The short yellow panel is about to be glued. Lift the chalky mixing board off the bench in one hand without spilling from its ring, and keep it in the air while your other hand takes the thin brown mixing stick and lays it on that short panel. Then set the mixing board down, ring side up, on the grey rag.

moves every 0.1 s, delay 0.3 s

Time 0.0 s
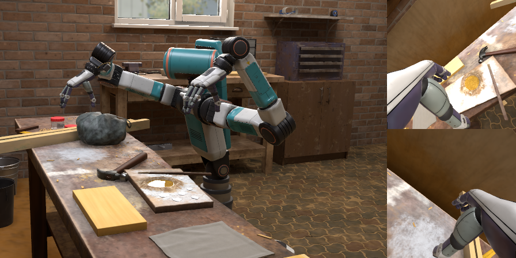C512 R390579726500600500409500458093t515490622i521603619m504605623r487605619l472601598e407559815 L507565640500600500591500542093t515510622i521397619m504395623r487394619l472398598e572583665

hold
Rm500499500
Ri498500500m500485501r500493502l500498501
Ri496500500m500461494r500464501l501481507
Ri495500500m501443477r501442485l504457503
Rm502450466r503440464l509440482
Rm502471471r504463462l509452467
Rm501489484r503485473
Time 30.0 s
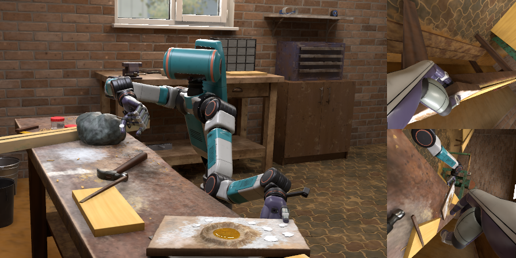C512 R449588656474558423595500468021t515520622i515575623m507536587r491531579l482532570e421569777 L561627556495472404516405527016t517467621i521438622m504435623r487433620l470434608e527642674

Lt503490496i500503499m500503499r500501500l500501500
Lt500501500i500499500m500499500r500499500l500499500
Lt500501500r500499500l499499500
Lt500501500m500499500r500499500l499498500
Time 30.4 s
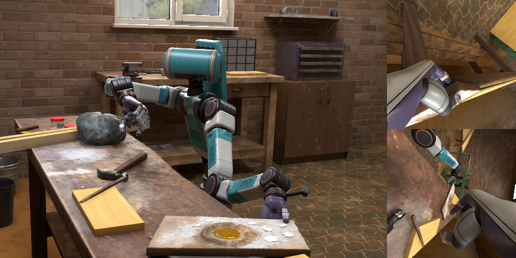C512 R449588656474558423595500468021t515520622i515575623m507536587r491531579l482532570e421569777 L561627556495474404514404526017t518467621i521437622m504434623r487433620l471435608e527642674

Li500499500r500499500l500498500
Lt500503500i500497500m500497500r500496500l500496500
Lt499508500i500492500m500493499r500493500l500493500
Lt499507500i500490500m500493499r500495500l501495500
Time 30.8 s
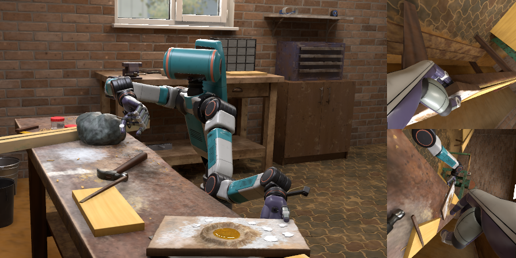C512 R449588656474558422595500468021t515520622i515575623m507536587r491531579l482532570e421569777 L561627556495473404515405526021t517470621i521435623m504432623r487431620l470432608e528642674

Lt499504500i500494500m500497499r500498500
Lt499503500i500496500m500498500r500499500l501498500
L502499503t499504500i500496500m500498500r500497500l501496499
L504499507i500497500r500498500
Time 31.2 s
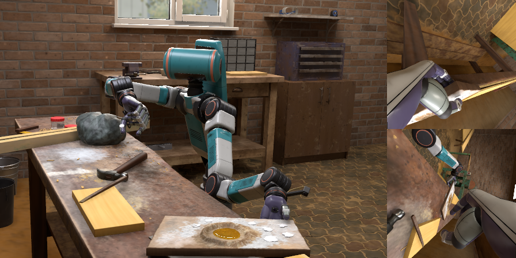C512 R449588656474558422595500468021t515520622i515575623m507536587r491531579l482532570e421569777 L561626556495473404515405526036t516476621i521426623m504425623r487425620l471426608e527642674

L507500514i500499500m500499500
L511500520i500502500r500501500
L515499527
L519499533
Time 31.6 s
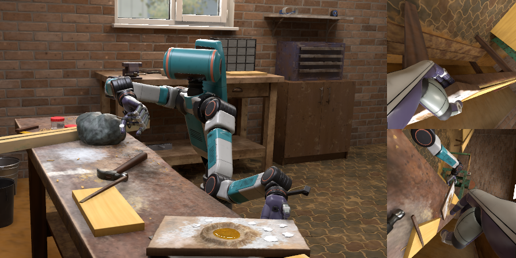C512 R449588656474558422595500468021t515520622i515575623m507536587r491531579l482532570e421569777 L562627558495473404515405526042t515480621i521422623m504424622r487423620l472422607e527643675

L521499538
L521499538
L517500530
L511500519
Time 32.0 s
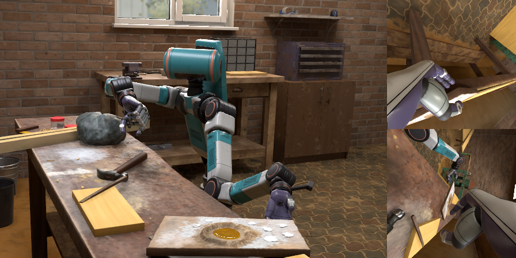C512 R449588656474558423595500468021t515520622i515575623m507536587r491531579l482532570e421569777 L568627571495473404515405526042t515480621i521424623m504424622r487424620l472422607e527648680

L505499509
hold
hold
hold
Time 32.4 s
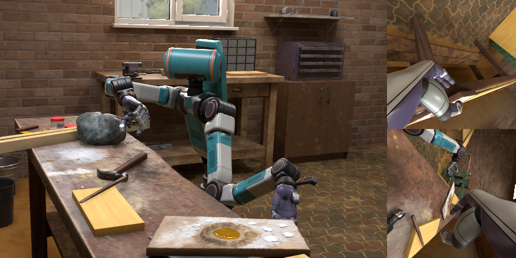C512 R449588656474558422595500468021t515520622i515575623m507536587r491531579l482532570e421569777 L573627583495473404516405526042t515480621i521424623m504424622r487424620l472422607e528653686

hold
hold
L500500500
hold
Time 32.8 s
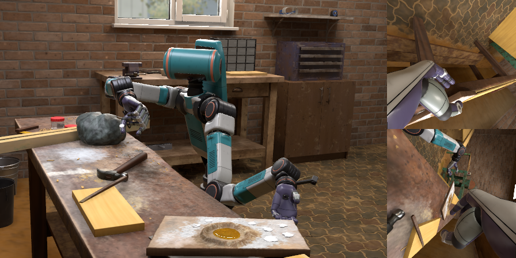C512 R449588656474558422595500468021t515520622i515575623m507536587r491531579l482532570e421569777 L573626583495473404515405526042t515480621i521424623m504424622r487424620l472422607e528653686

L500500500
hold
hold
hold
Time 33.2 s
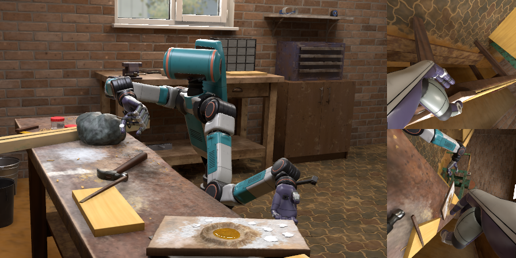C512 R449588656474558422595500468021t515520622i515575623m507536587r491531579l482532570e421569777 L573627583495473404515405526042t515480621i521424623m504424622r487424620l472422607e528653686

hold
hold
hold
hold
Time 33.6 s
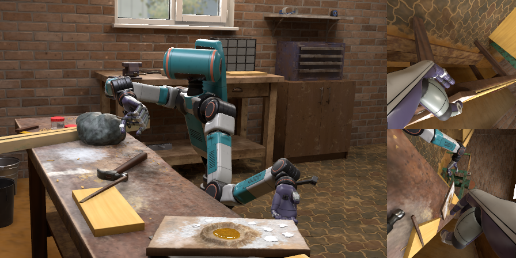C512 R449588656474558422595500468021t515520622i515575623m507536587r491531579l482532570e421569777 L573627583495473404515405526042t515480621i521424623m504424622r487424620l472422607e528653686

hold
hold
hold
hold
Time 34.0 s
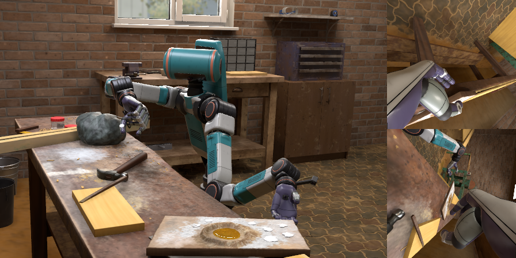C512 R449588656474558422595500468021t515520622i515575623m507536587r491531579l482532570e421569777 L573627583495473404515405526042t515480621i521424623m504424622r487424620l472422607e528653686

hold
hold
hold
hold
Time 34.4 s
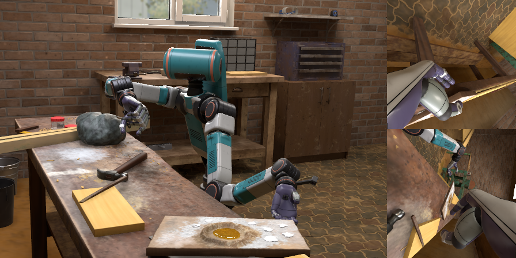C512 R449588656474558422595500468021t515520622i515575623m507536587r491531579l482532570e421569777 L573627583495473404515405526042t515480621i521424623m504424622r487424620l472422607e528653686

hold
hold
hold
hold
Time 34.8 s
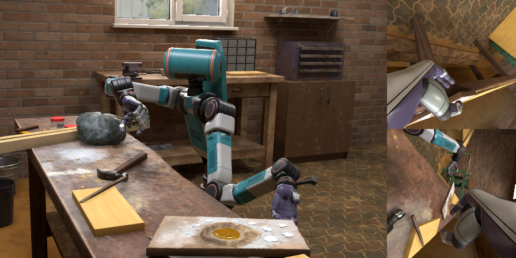C512 R449588656474558422595500468021t515520622i515575623m507536587r491531579l482532570e421569777 L573627583495473404515405526042t515480621i521424623m504424622r487424620l472422607e528653686

hold
hold
hold
hold
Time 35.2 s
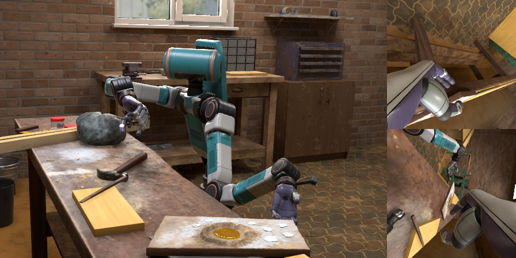C512 R449588656474558422595500468021t515520622i515575623m507536587r491531579l482532570e421569777 L573627583495473404515405526042t515480621i521424623m504424622r487424620l472422607e528653686

hold
hold
hold
hold
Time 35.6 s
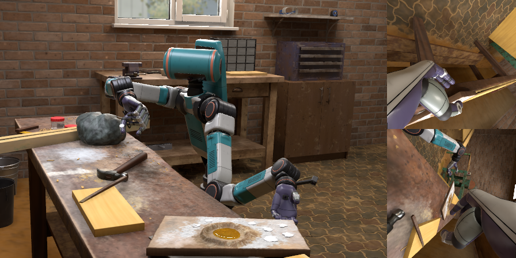C512 R449588656474558422595500468021t515520622i515575623m507536587r491531579l482532570e421569777 L573627583495473404515405526042t515480621i521424623m504424622r487424620l472422607e528653686

hold
hold
hold
hold
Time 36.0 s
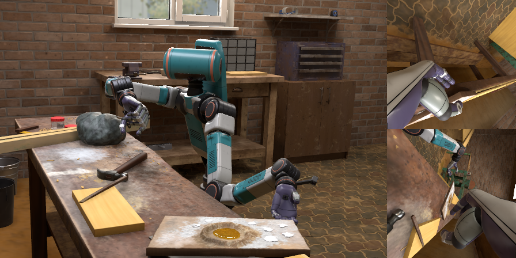C512 R449588656474558422595500468021t515520622i515575623m507536587r491531579l482532570e421569777 L573627583495473404515405526042t515480621i521424623m504424622r487424620l472422607e528653686

hold
hold
hold
hold
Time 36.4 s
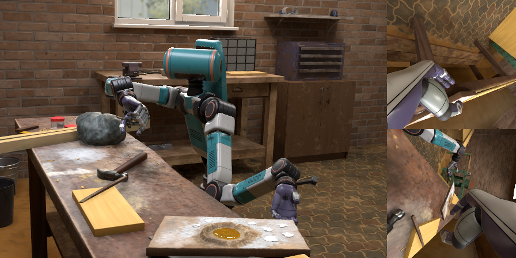C512 R449588656474558422595500468021t515520622i515575623m507536587r491531579l482532570e421569777 L573627583495473404515405526042t515480621i521424623m504424622r487424620l472422607e528653686

hold
hold
hold
hold
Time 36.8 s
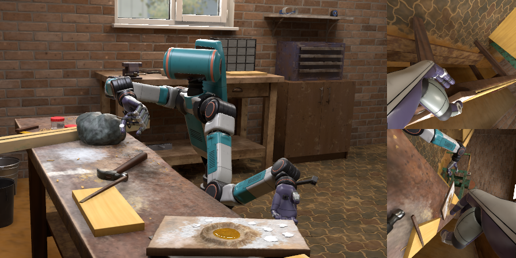C512 R449588656474558422595500468021t515520622i515575623m507536587r491531579l482532570e421569777 L573627583495473404515405526042t515480621i521424623m504424622r487424620l472422607e528653686

hold
hold
hold
hold
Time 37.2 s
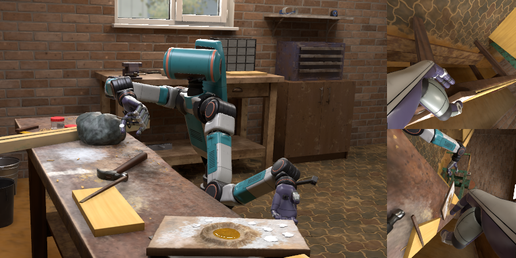C512 R449588656474558422595500468021t515520622i515575623m507536587r491531579l482532570e421569777 L573627583495473404515405526042t515480621i521424623m504424622r487424620l472422607e528653686

hold
hold
hold
hold
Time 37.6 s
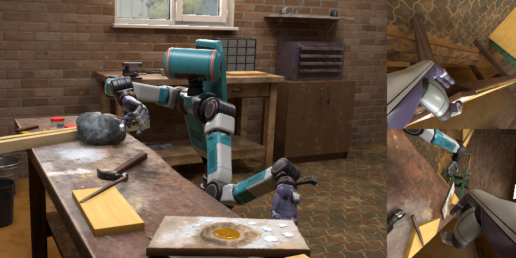C512 R449588656474558422595500468021t515520622i515575623m507536587r491531579l482532570e421569777 L573627583495473404515405526042t515480621i521424623m504424622r487424620l472422607e528653686

hold
hold
hold
hold
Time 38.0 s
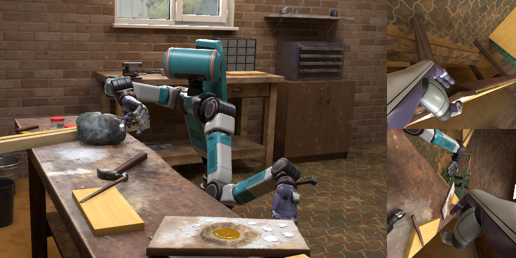C512 R449588656474558422595500468021t515520622i515575623m507536587r491531579l482532570e421569777 L573627583495473404515405526042t515480621i521424623m504424622r487424620l472422607e528653686

hold
hold
hold
hold
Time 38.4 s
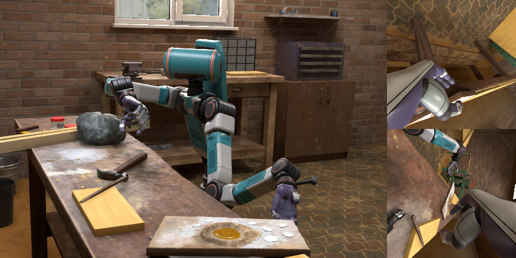C512 R449588656474558422595500468021t515520622i515575623m507536587r491531579l482532570e421569777 L573627583495473404515405526042t515480621i521424623m504424622r487424620l472422607e528653686

hold
hold
hold
hold
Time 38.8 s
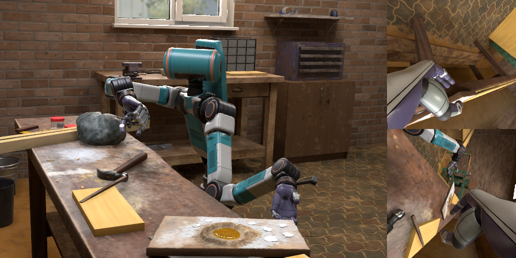C512 R449588656474558422595500468021t515520622i515575623m507536587r491531579l482532570e421569777 L573627583495473404515405526042t515480621i521424623m504424622r487424620l472422607e528653686

hold
hold
hold
hold
